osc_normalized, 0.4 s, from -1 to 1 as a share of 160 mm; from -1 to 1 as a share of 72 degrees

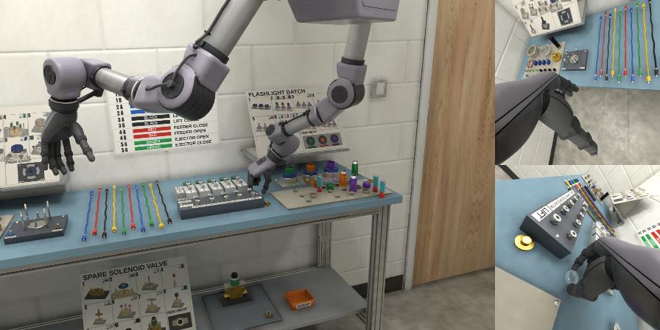R 433 -213 876, 18 -10 -98, 64 77 4, 14, tips 15 25 125, 22 66 125, 5 44 74, -11 40 66, -27 38 59. L 491 451 1141, -37 -5 -93, -93 -7 37, 96, tips 15 12 123, 26 -105 124, 5 -106 125, -16 -106 122, -40 -102 103. Base. Camera -441 945 1402, 60 -75 -28, -79 -61 -3

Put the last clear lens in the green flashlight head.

[-0.011, -0.092, 0.100, 0.001, 0.001, 0.043, 1.00, 0.002, 0.020, -0.007, 0.001, -0.020, -0.006, 0.000, 0.000, -0.013, 0.000, 0.000, -0.014, 0.000, 0.000, 0.000, 0.000, 0.000, 0.000, 0.000, 0.000, 0.000, -1.00, 0.000, 0.000, 0.000, 0.000, 0.000, 0.000, 0.000, 0.000, 0.000, 0.000, 0.000, 0.000, 0.000, 0.000, 0.000, 0.000, 0.000, 0.000]
